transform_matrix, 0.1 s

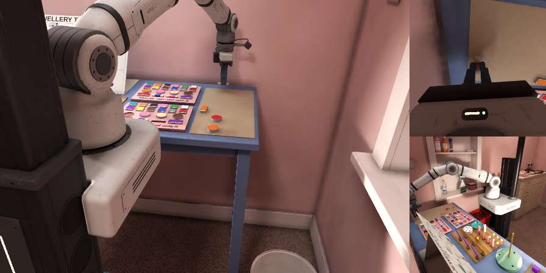R 754 -186 826, -1 0 -100, -97 -26 0, 11. Base. Camera -483 -346 1229, 87 16 -47, 20 -98 2
matrix: 0.261 -0.965 -0.005 0.754 -0.965 -0.261 0.001 -0.186 -0.003 0.005 -1.000 0.826; gripper: 0.011
base: 0.000 0.000 0.000

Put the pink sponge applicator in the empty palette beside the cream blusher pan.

matrix: 0.236 -0.972 -0.006 0.710 -0.972 -0.236 0.002 -0.165 -0.003 0.005 -1.000 0.838; gripper: 0.009
